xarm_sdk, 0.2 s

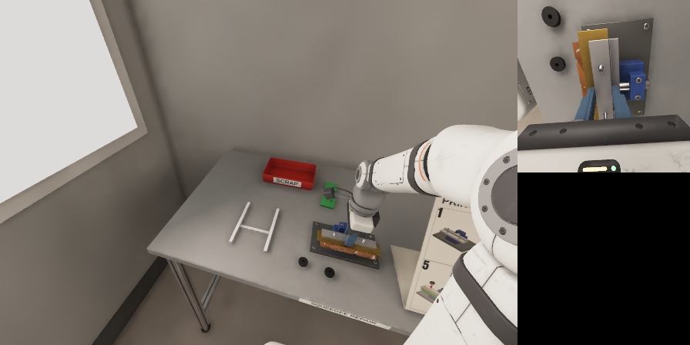R 426 -2 76, -1 1 -100, 100 -6 -1, 25. Camera 8 170 590, 78 18 -60, 23 -97 0
arm.set_servo_cartesian([426.5, -1.8, 75.7, -179.5, -0.3, 86.4])
arm.set_gripper_position(192)

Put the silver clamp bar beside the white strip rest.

arm.set_servo_cartesian([426.3, -1.8, 75.2, -179.6, -0.3, 86.4])
arm.set_gripper_position(140)
